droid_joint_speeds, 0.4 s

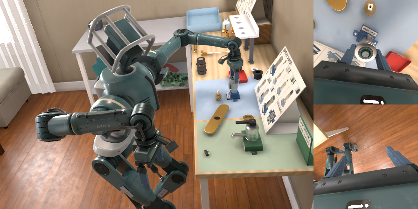R joints 16 124 -2 104 125 -96 10, 317 -450 327, 0 0 -100, 0 -100 0, 110. L joints 114 78 -117 90 -85 86 39, 425 494 119, 0 0 -100, -48 88 0, 55. Torso joints 305. Base. Camera 645 -1052 1023, -35 75 -55, 93 34 -13

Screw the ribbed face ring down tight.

[0.00, 0.00, 0.00, 0.00, 0.00, 0.00, 0.00, 0.00, -0.05, 0.01, 0.07, 0.02, -0.03, 0.00, -1.98, 0.58, 0.000, 0.000, 0.000, 0.000]
